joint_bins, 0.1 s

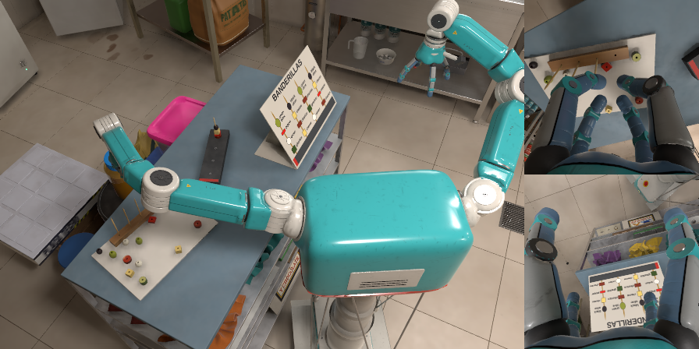R joints 116 55 -69 78 -62 115 146, 439 -204 435, 0 0 -100, 0 100 0, 126, tips 0 -73 123, 72 0 123, 0 72 123, -72 0 123. L joints 78 108 -86 60 -70 91 -38, 304 751 225, 2 0 -100, 99 -11 2, 21, tips 0 17 124, 17 0 123, 0 -17 123, -17 0 123. Torso joints 482. Base. Camera -608 288 1313, 62 2 -78, -3 -100 -5

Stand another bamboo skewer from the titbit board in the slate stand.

128 128 128 128 128 128 128 255 128 128 128 128 128 128 128 128 128 128 128 128 123 134 125 124 132 126 121 42 128 128 128 128 128 128 128 128 128 128 128 128 128 128 128 128
